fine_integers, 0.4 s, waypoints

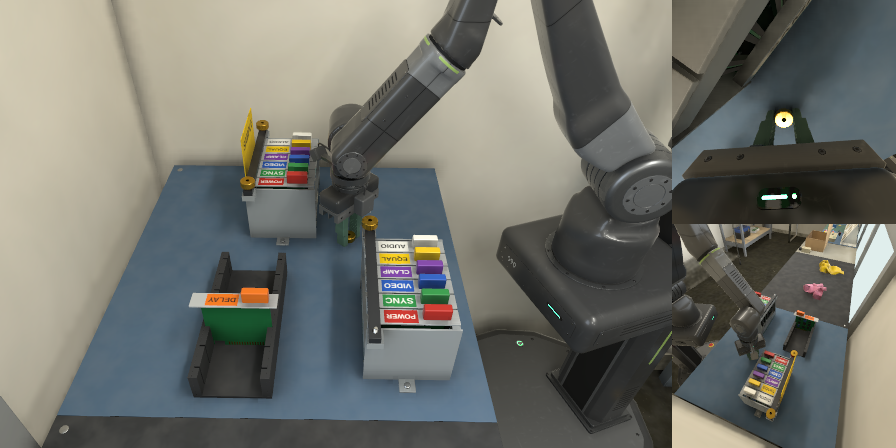R 456 -206 14, 0 0 -100, -88 -47 0, 24. Camera 713 471 650, -25 -72 -64, -95 32 1
45599,-20596,1383,-26936,16147,48,2386

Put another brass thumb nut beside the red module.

45659,-20539,11235,-29994,9287,43,0
